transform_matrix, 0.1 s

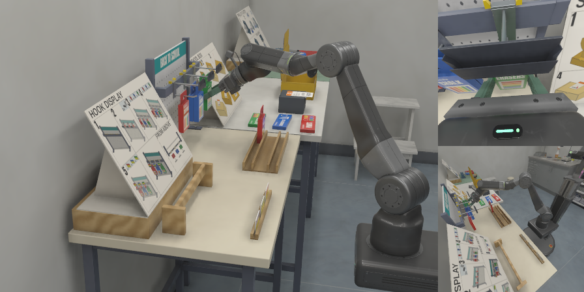R 743 -383 970, 84 2 -54, 2 -100 0, 69. Base. Camera 243 1537 1508, 22 -91 -35, -97 -24 1
matrix: 0.545 0.019 0.838 0.743 0.009 -1.000 0.017 -0.383 0.838 -0.002 -0.545 0.970; gripper: 0.069
base: 0.000 0.000 0.000

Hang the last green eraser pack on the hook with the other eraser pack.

matrix: 0.544 0.019 0.839 0.744 0.009 -1.000 0.016 -0.383 0.839 -0.001 -0.544 0.965; gripper: 0.062
